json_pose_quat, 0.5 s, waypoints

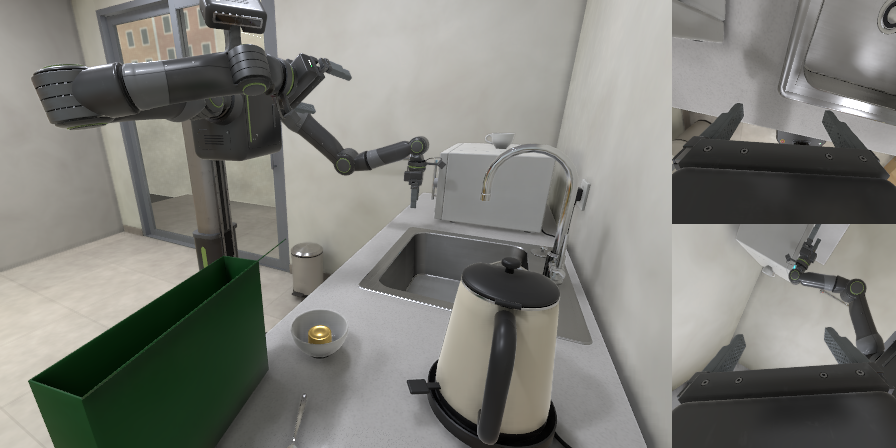R 460 -266 1390, 37 92 -13, -79 24 -56, 110. L 641 234 1024, 0 0 -100, 0 -100 0, 110. Camera 712 -1007 1342, -28 90 -32, 95 30 -1
{"right": {"position": [0.460, -0.266, 1.390], "rotation": [0.631, -0.585, 0.473, 0.191], "gripper": 0.110}, "left": {"position": [0.641, 0.234, 1.024], "rotation": [0.001, -1.000, 0.000, 0.001], "gripper": 0.110}}

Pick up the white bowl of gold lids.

{"right": {"position": [0.544, -0.357, 1.332], "rotation": [0.666, -0.051, 0.660, 0.344]}}
